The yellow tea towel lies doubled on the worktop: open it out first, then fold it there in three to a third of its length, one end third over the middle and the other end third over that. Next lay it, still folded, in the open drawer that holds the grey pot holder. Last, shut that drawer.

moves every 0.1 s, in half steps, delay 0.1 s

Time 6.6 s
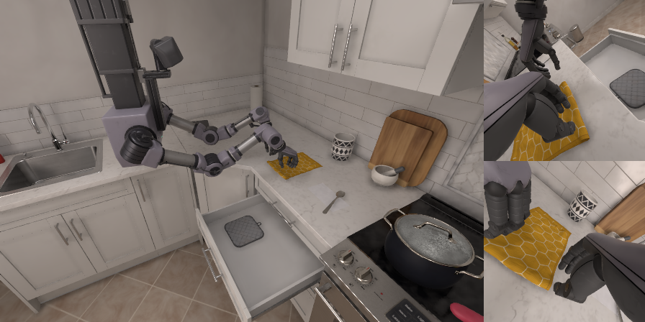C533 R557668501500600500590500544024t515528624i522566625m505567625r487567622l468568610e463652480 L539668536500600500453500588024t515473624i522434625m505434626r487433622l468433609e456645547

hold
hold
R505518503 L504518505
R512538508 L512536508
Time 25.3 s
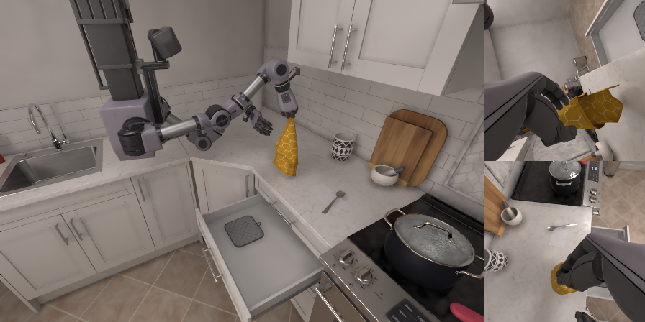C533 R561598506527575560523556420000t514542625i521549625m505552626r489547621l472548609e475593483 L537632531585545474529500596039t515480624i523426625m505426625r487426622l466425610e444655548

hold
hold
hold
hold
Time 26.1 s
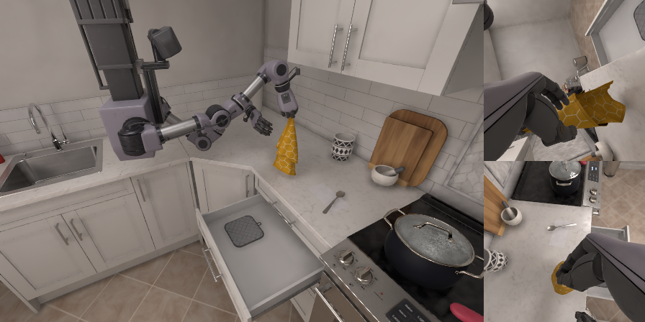C533 R561598506527575560523556420000t514542625i521549625m505552626r489547621l472548609e475593483 L537632531585545474529500596039t515480624i523426625m505426625r487426622l466425610e444655548

hold
hold
R503500499507506504500
R504502500516510508500
R507502499522514514500
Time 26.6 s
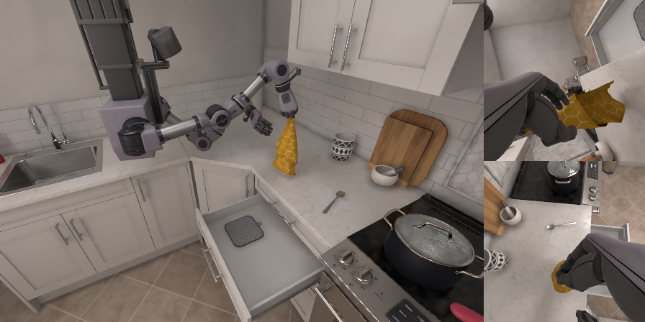C533 R562598506527573563519561423000t514542625i521549625m505552626r489547621l472548609e476592482 L537632531585545474529500596039t515480624i523426625m505426625r487426622l466425610e444655548

R507502499526518515500
R505500498528520516500
R504502500528518516500
R506502501528518516500
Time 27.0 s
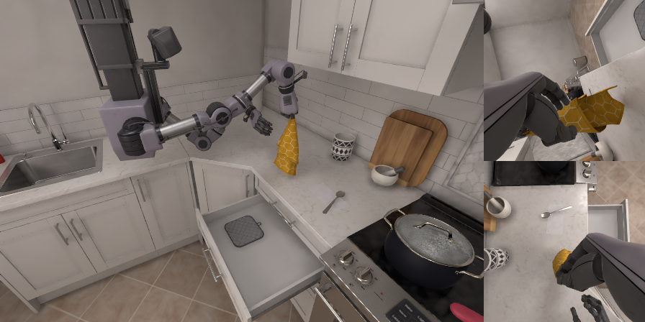C533 R563598507528563573501575434000t514542625i521549625m505552626r489547621l472548609e477588478 L537632531585545474529500596039t515480624i523426625m505426625r487426622l466425610e444655548

R506502501528518516500
R507502499528518516500
R506504501528518516500
R506502501528518516500
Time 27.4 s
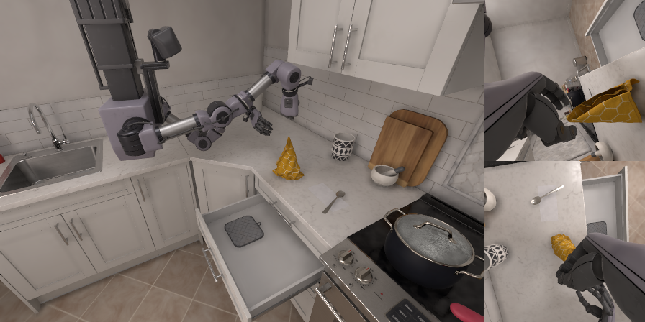C533 R565598507532552579486585450000t513543624i521549625m505550626r489547621l472548609e478586474 L537632531585545474529500596039t515480624i523426625m505426625r487426622l466425610e444655548

R504502500528518516500
R504504500528518516500t503504499i500500499m500499499r500504500l499504500
R506504501528518516500
R505502503529518514500t503508498i500497499
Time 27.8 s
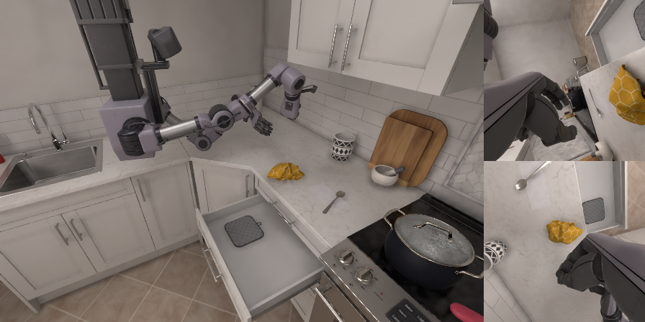C533 R566599508538538584468591473000t514542625i521551625m505551626r489550621l471551609e480589469 L537632531585545474529500596039t515480624i523426625m505426625r487426622l466425610e444655548

R504502500529518514500t502510497i500495499m500497499
R504504502528518516500t501503499i500497499m500499499
R505502503526518515500t501501499i500498499m500499499
R505502503522516514500t501500499i500500499
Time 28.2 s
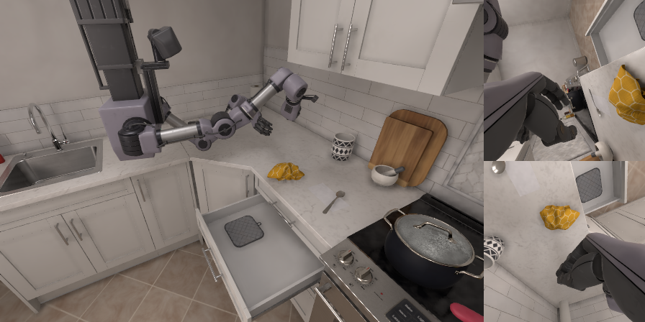C533 R567598508546526585456590496000t513541625i521549625m505551625r489551621l471552609e482596465 L537632531585545474529500596039t515480624i523426625m505426625r487426622l466425610e444655548

R504502502516510508500t501503499
R500500500509504505500m500499500
R501500498t502505499
Rt502504499
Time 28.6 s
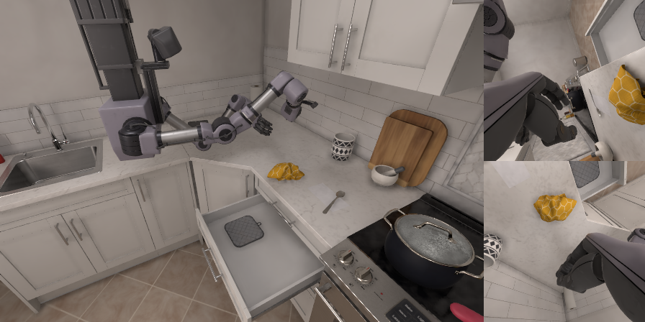C533 R568598508549522584453588505000t513540625i521549625m505551625r489551621l471552609e482599464 L537632531585545474529500596039t515480624i523426625m505426625r487426622l466425610e444655548

Rt501503499
Ri500502500
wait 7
Ri500503501
hold
Ri500502500
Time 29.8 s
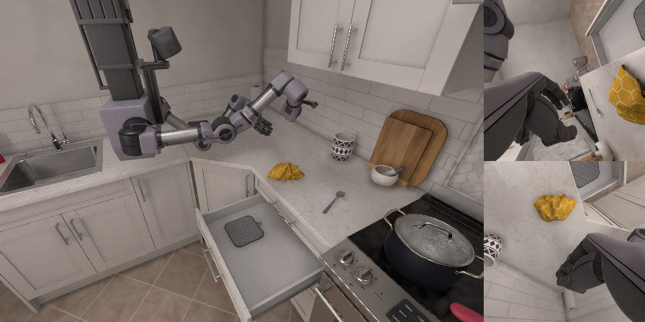C533 R568598508549522584453588505000t513540625i521549625m505550626r489551621l471552609e482599464 L537632531585545474529500596039t515480624i523426625m505426625r487426622l466425610e444655548

Rt501504498
hold
Rt501504499
Rt501505499i500501500m500499499
hold
Rt501504499i500502500
hold
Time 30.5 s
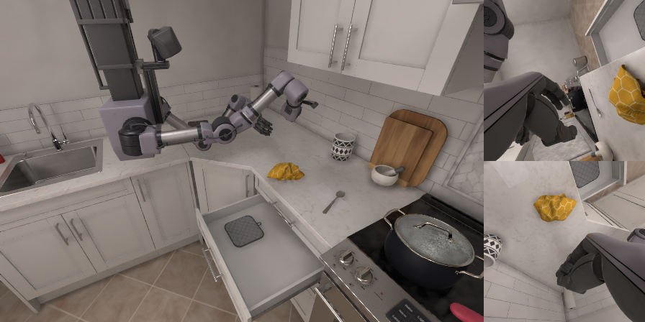C533 R568598508549522584453588505000t513540624i521549625m505550625r489551621l471552609e482599464 L537632531585545474529500596039t515480624i523426625m505426625r487426622l466425610e444655548

hold
hold
hold
Ri500503500
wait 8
Rt501503498
Ri500503500
Rt501504498i500502500
Rt501505499i500502500
R500504504498494490500t501505499i500502500 L503500504497494505500
R500510509493484478500i500502500 L505502507494484517500
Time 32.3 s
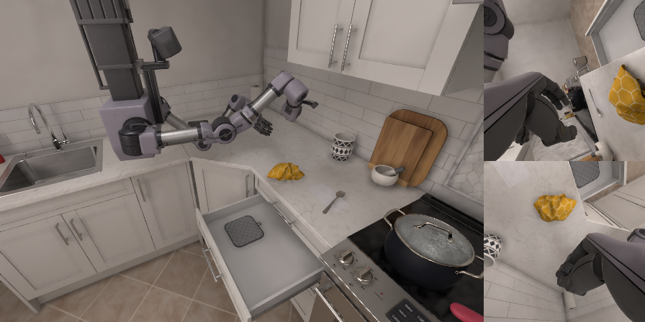C533 R568598508549522585453588504000t513540624i521549625m505550625r489551621l471552609e482599464 L537632531585546474529500596039t515480624i523426625m505426625r487426622l466425610e444655548

R498516513489472468500t501503499i500504501r500501500l500501500 L509506513491474527500l500501500
R500516513489466461500t501501499i501507501m500501500 L512508515489466535500r500501500l500500499
R497520514487462455500t500496500i501509501m500505500r500505500l499505500 L513508518488462537500t500498500i500501500l500501500
R496520516485460454500t500497500i501506500m500502500r500502500l500502500 L513506518487462538500t500500501i500499500
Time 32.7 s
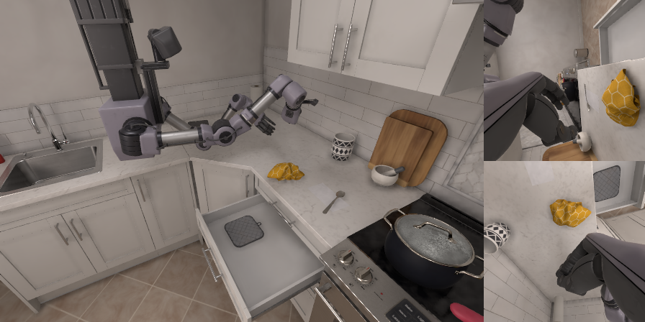C533 R567602511533518593481597488000t513539624i521552626m505552625r489552621l471554609e482604466 L539634535576563489504512599039t515480624i523426625m505426625r487426622l466426609e446653546

R495520515484460456500t500496500i501508500m500504500r500504500l499504500 L512506520487462538500t500499500i500501500r500501500l500501500
R494522512486460457500t501499500i500503499m500502500r500501500l500501500 L515508519487462538500t500494499i500503500m500502500l500501500
R492522512485462459500t501497501i500505500m500505501r500505500l499504500 L515508519488462537500t500499500i500501500l500501500
R489524512483460458500i500502500m500503501r500503500 L515508519488462537500t500498500i500501500m500501500r500501500l500501500
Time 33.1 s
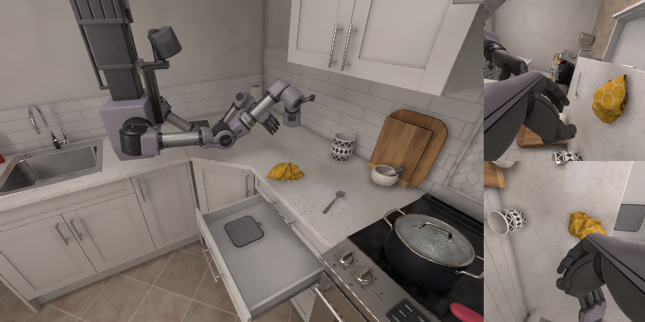C533 R565607514511521597516596477007t514536624i521558626m505556625r488556621l470557609e481609468 L542637539557582501473518595033t515476624i523428625m505427625r487427622l466427609e449648544

R489522512483460458500t501497500i500503500m500504500r500505500l499504500 L516508522488462537500t500502500
R491524509482460460500t501500500i500500499m500501500r500501500l500501500 L518508522488462537500t500499500r500501500l500501500
R489524508482460460500t500498500i500502500m500503500r500503500l499503500 L516508522488462537500t500501500
R487526507481458459500t500499500i500501500m500501500r500501500l500501500 L516508522488462537500t500499500r500501500l500501500
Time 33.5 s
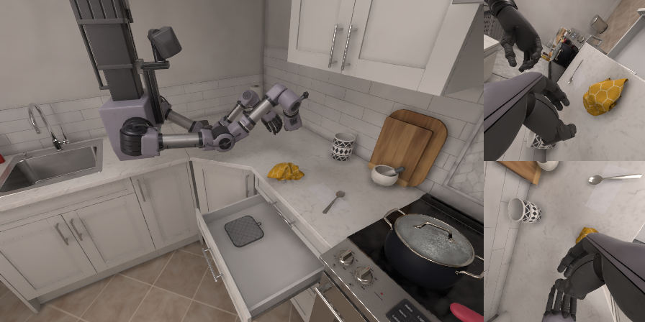C533 R562611516494531595546585475011t515534624i522560625m505559625r488560621l469560609e480612470 L544639544536593505448516584034t515477624i523428625m505427625r487428622l467428609e452643545

R487530507480458461500t500498500i500502500m500503500r500503500l499503500 L515510523487462538500t501494499i500503500m500502500
R488528505481458463500t501500500i500501500m500501500r500501500l500500501 L515510523488464537500t500500501i500501500
R487528503479458462500t500498500i500502500m500503500r500502500l499502500 L515508519489468530500t500498500i500502500m500501500
R488528501479460462500t500499500i500501500m500501500r500500501l500501500 L512506513492476521500t500503500i500499500
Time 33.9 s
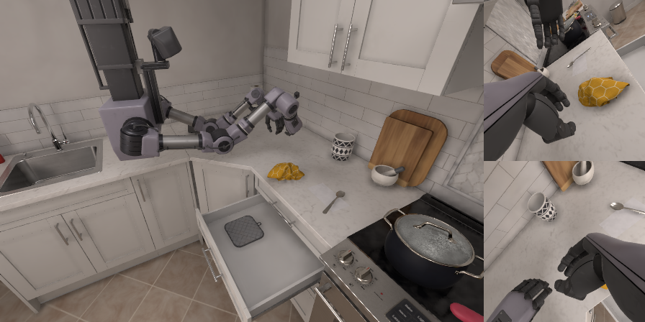C533 R559618517477549584574565483015t515532624i522562625m505562625r488562621l469563609e478616472 L546641548508600502425505566030t515475624i523430625m505429625r487429622l467428609e457634549

R488530501479458462500t500497500i500503500m500503500r500503500l499503500 L505504507496486512500t500502500
R487532498478458464500t500499500i500501500m500501500r500501500l500501500 Li500499500
R488528496476456463500t500497500i500502500m500502500r500503500l500502500
R488530496477458466500t500499500i500501500m500501500r500501500l500501500
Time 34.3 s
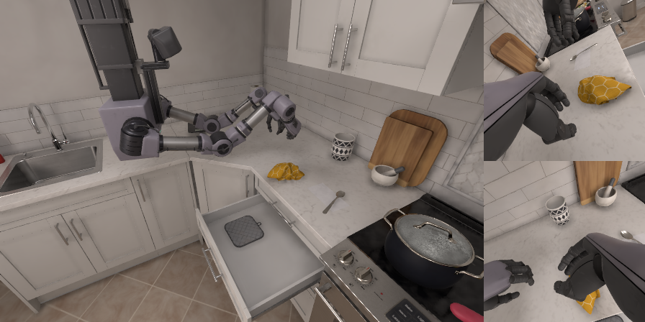C533 R556625516470568567591541499019t515530624i522564625m505564625r488564622l468565609e476620474 L547642549500600500419500559033t515477624i523429625m505429625r487429622l467428609e459630550

R491530495475456465500t500497500i500503500m500502500r500503500l499503500
R492530494475456465500t501500500i500501500m500501500r500501500l500501500
R493530492475456465500t500498500i500502500m500502500r500502500l500502500
R494528490474458467500t500499500i500501500m500501500r500500499l500501500
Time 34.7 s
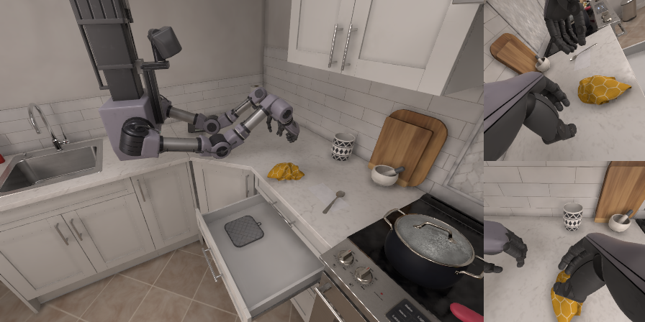C533 R555632514473587541595516527024t515528624i522566625m505566625r487567622l468567609e474625476 L547642549501600500419500559033t515477624i523429625m505429625r487429622l467428609e459630550

R495530488472456466500t500497500i500502500m500503500r500502500l500502500
R495526488473458469500t500499500i500501500m500501500r500501500l500501500
R495526488472458470500t500497500i500502500m500503500r500503500l499502500
R497524487471456469500t500499500i500501500m500500499r500501500l500501500
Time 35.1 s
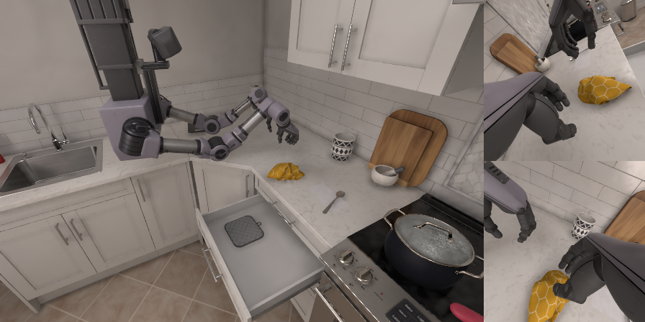C533 R554638510486598516585503553028t515525624i522568625m505569626r487569621l467569609e471630479 L547642549501600500419500559033t515477624i523429625m505429625r487429622l467428609e459630550

R499520488475462474500t500498500i500502500m500502500r500502500l500502500
R500516491481472479500
R498510495490484488500
R498504499496494495500
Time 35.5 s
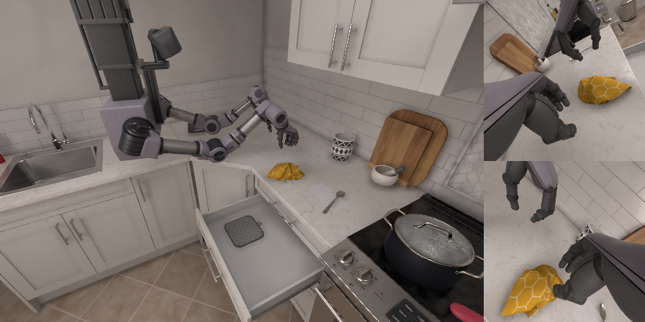C533 R554642508499600501572500569031t515524624i523570625m505570625r487570621l467571609e470632480 L547642549501600500419500559033t515477624i523429625m505429625r487429622l467428609e459630550

hold
hold
hold
B501495503
B502486508
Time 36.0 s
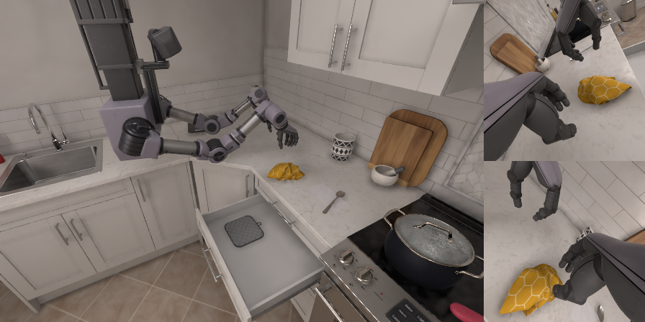C533 R554642508500600500571500570032t515524624i523570625m505570625r487570621l467571609e469632480 L547642549501600500419500559033t515477624i523429625m505429625r487429622l467428609e459630550

B504473516
B507461524
B509450531
L503500499 B511442536
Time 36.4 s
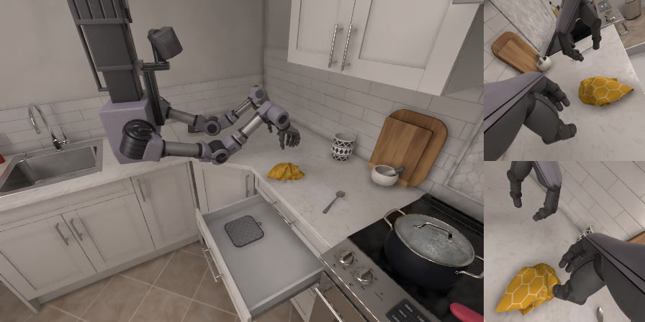C533 R557642505500600500568500574032t515524624i523570625m505570625r487570621l467571609e476632472 L548642547501600500416500554033t515477624i523429625m505429625r487429622l467428609e461630541

B512436539
B512434540
B512434540
B511437539
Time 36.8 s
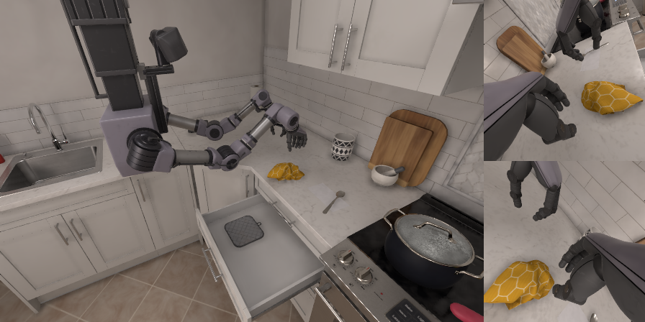C533 R565642501500600500560500580032t515524624i523570625m505570625r487570621l467571609e485632461 L551642541501600500411501546033t515477624i523429625m505429625r487429622l467428609e464630529

B510443535
B509451531
R500500500 B507461524
B505473517
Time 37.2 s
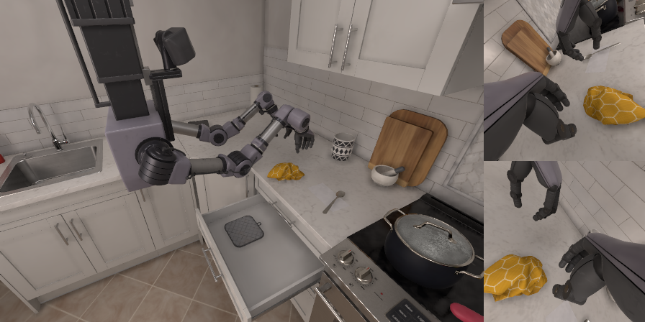C533 R572642497500600500552500586032t515524624i523570625m505570625r487570621l467571609e497632449 L555642535501600500407501537033t515477624i523429625m505429625r487429622l467428609e469630515

B502486509
hold
hold
hold
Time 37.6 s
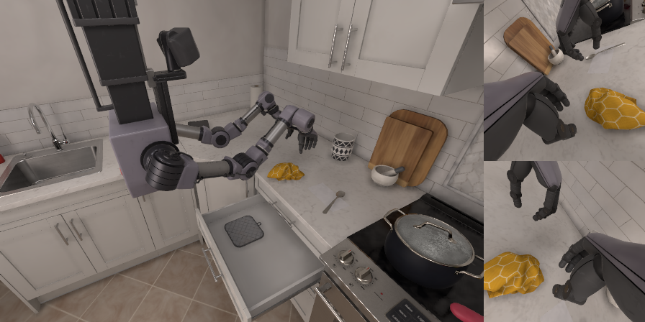C533 R575642496500600500549500587032t515524624i523570625m505570625r487570621l467571609e501632446 L556642534501600500406500533033t515477624i523429625m505429625r487429622l467428609e471630511

hold
hold
hold
R500502500 L500502500
R500510500e500510500 L500510500e500510500
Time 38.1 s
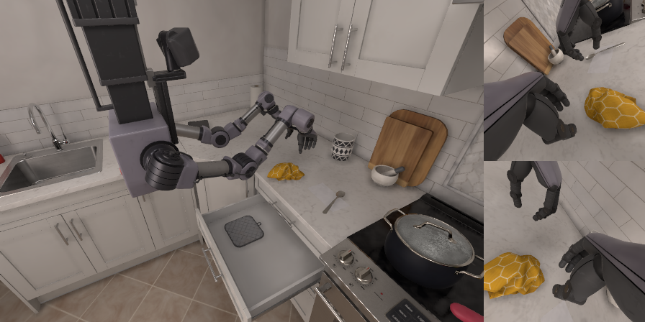C533 R574642496500600500549500587032t515524624i523570625m505570625r487570621l467571609e501632446 L556642535501600500406500534033t515477624i523429625m505429625r487429622l467428609e471630511

R500526500e500526500 L500526500e500526500
R500542500e500542500 L500544500e500542500
R500554500e498550499 L500554500e498550499
R500554500e498550499 L500552500e498550499
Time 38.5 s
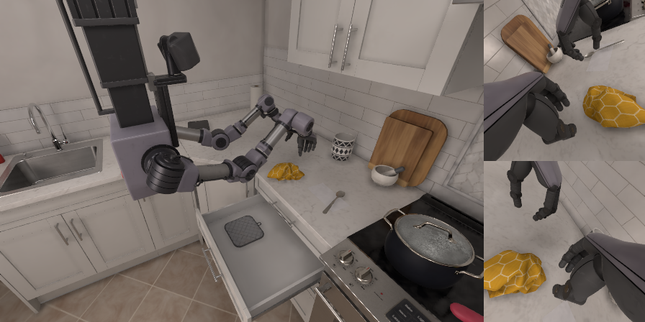C533 R575648496500600500549500587032t515524624i523570625m505570625r487570621l467571609e501640446 L556649534501600500406500534033t515477624i523429625m505429625r487429622l467428609e471637511

R500550500e498548499 L500548500e498548499
R500546500e500546500 L500546500e500546500
R500540500e500542500 L500540500e500542500
R500532500e502538501 L500532500e502538501
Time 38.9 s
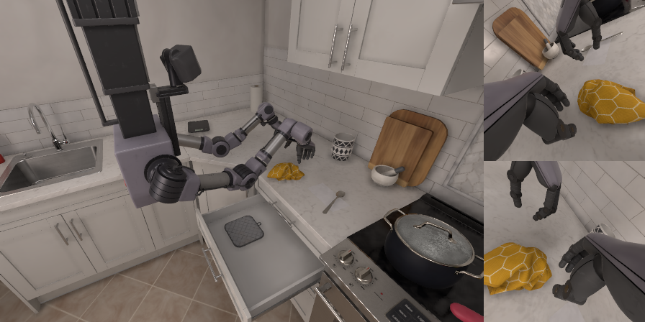C533 R575658496500600500549500587032t515524624i523570625m505570625r487570621l467571609e501647446 L556658534501600500406500534033t515477624i523429625m505429625r487429622l467428609e471645510

R500514500e504522502 L500514500e502520501
hold
hold
hold
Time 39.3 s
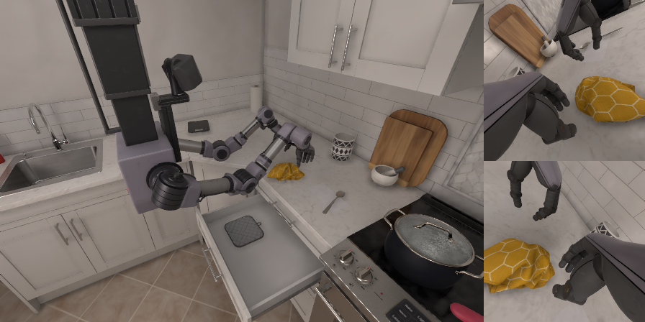C533 R575662496500600500549500587032t515524624i523570625m505570625r487570621l467571609e501652446 L556661534501600500406501534033t515477624i523429625m505429625r487429622l467428609e471650511

hold
R503516508500504500500m500499500
R506530519500508500500t500501500i500498500m500498500r500499500l500499500
R508542529500512500500t500505499
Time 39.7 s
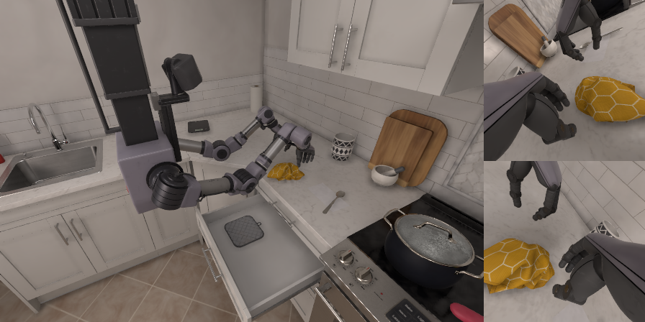C533 R575663497500600500550500587032t515524624i523570625m505570625r487570621l467571609e501653446 L556662534501600500406500534033t515477624i523429625m505429625r487429622l467428609e471650511

R508544529500512500500t500501500i500499500
R507544522500508500500r500499500l500499500
R503540515500504500500
R501534507
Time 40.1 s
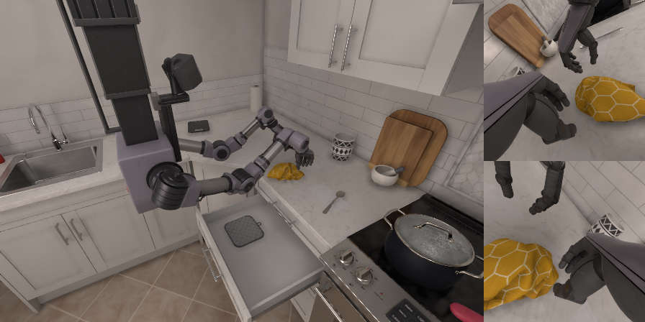C533 R577673503499600500556501583028t515525624i522569625m505568625r487569621l467570609e498654448 L556662535501600501406500534033t515477624i523429625m505429625r487429622l467428609e471650511

R499532502501502498500
R498532499
R499530502
R499532502
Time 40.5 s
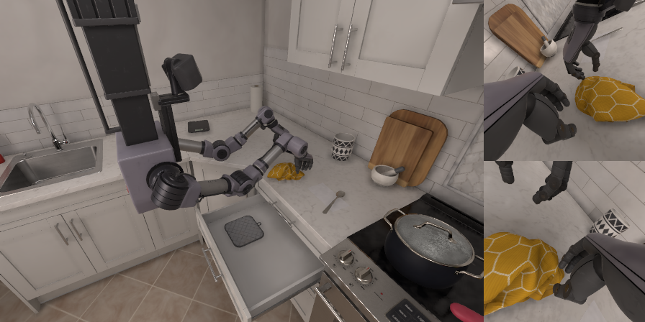C533 R576679503500600500557500582029t515525624i522569625m505568625r487569621l467570609e497656448 L556662534501600500406500534033t515477624i523429625m505429625r487429622l467428609e471650511

R500530500
R498524499
R500518500
hold
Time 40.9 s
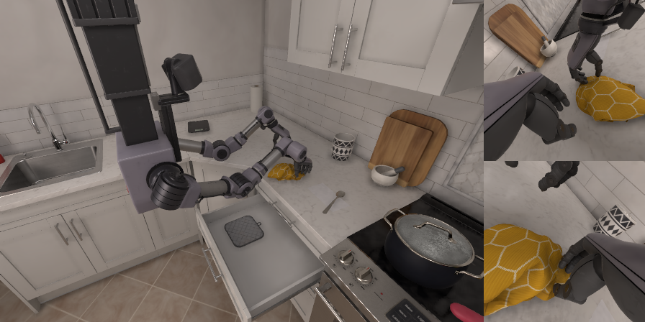C533 R576685503500600500557500582029t515525624i522569625m505568625r487569621l467570609e496659447 L556662534501600500406500534033t515477624i523429625m505429625r487429622l467428609e471650511

hold
hold
R500502500
R500504500
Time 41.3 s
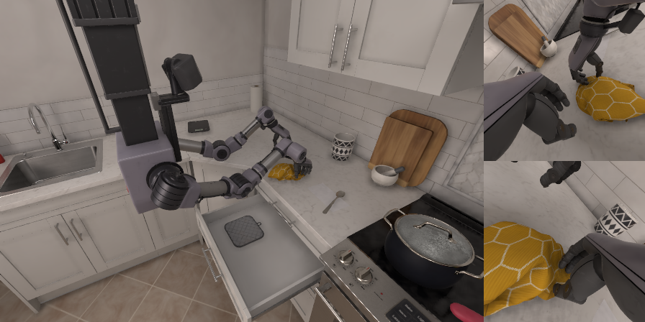C533 R576686503500600500557500582029t515525624i522568625m505568625r487569621l467570609e496659447 L556662534501600500406500534033t515477624i523429625m505429625r487429622l467428609e471650511

R498506499
R498506499
R500504500
R500504500
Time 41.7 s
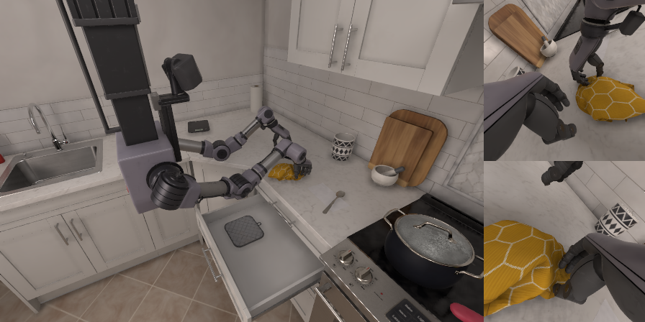C533 R576686503500600500557500582028t515525624i522568625m505568625r487569621l467570609e495660447 L556662535501600500406500534033t515477624i523429625m505429625r487429622l467428609e471650511

R501504498t500503500i500497500m500496500r500497500l501497500
Rt500505500i500496500m500495500r500496500l501495500
R500504500i500496500m500495500r500496500
R500506500t500504500i500495500m500495500r500496500l501495500
Rt500504500i500496500m500495500r500496500l501495500
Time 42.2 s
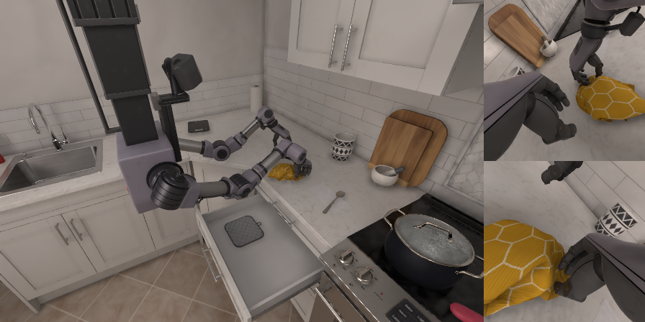C533 R576687503500600500557500582020t515529624i522565625m505564625r488565621l468565609e496660447 L556662535501600500406500534033t515477624i523429625m505429625r487429622l467428609e471650511

Rt500504500i500495500m500494500r500496500l501495500
Rt500504500i500495500m500494500r500496500l501495500
R498506499t500504500i500495500m500494500r500496500l501495500
R498508499t500504500i500495500m500494500r500496500l501495500
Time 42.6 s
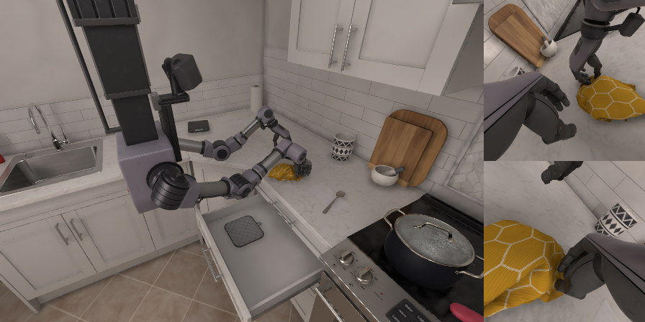C533 R576687504500600500557499582010t515534624i522559625m505557626r488560621l469559609e496660447 L556662535501600500406500534033t515477624i523429625m505429625r487429622l467428609e471650511

Rt500505500i500495500m500494500r500496500l501495500
Rt500505500i499494500m500494500r500495500l501495500
Rt500506500i499494500r500495500l501495500
R497508496t500507499i500499499m500497499r500495500l501496500
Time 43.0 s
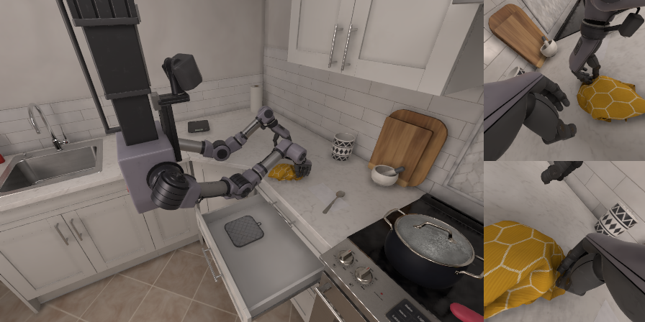C533 R577687504501600501557499582000t515537625i521555626m505549626r489555621l471553609e496660447 L556662535501600501406500534033t515477624i523429625m505429625r487429622l467428609e471650511

Rt501509499r500495500
Rr500495500
R496508498t501507498i500495499m500498499
Rt502513495i499490498m500495498
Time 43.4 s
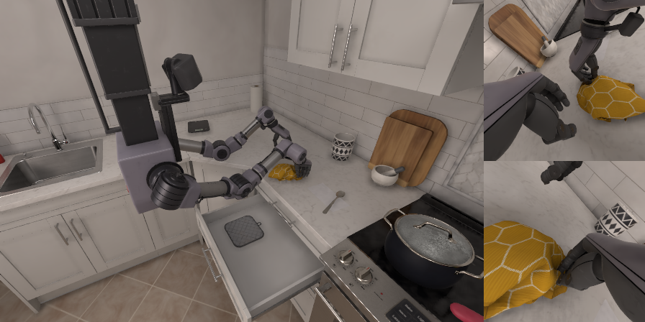C533 R577687504501600501557499582000t514541626i521556626m505548626r489548622l472549609e496660447 L556662535501600500406500534033t515477624i523429625m505429625r487429622l467428609e471650511

Rt503521491i499486495m500493496
Rt503523490i499485494m500493496
R496506498m500493496 L498502499
hold
R498508499
R498508499
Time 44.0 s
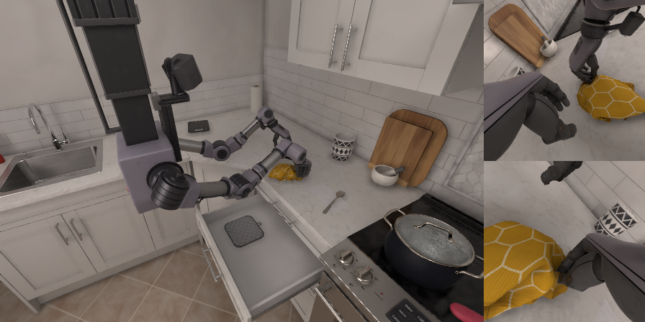C533 R576687503500600500557499582000t514543624i521555626m505548626r489547622l472549609e496660447 L556662535501600500406500534033t515477624i523429625m505429625r487429622l467428609e471650511

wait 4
R496506498
hold
hold
hold
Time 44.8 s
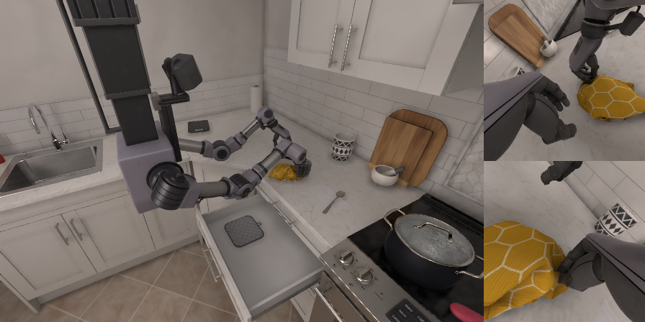C533 R576687503500600500557499582000t514543624i521555626m505548626r489547622l472549609e495660447 L556662535501600500406500534033t515477624i523429625m505429625r487429622l467428609e471650511

R498498499
R501490498
R504480497
R506470496
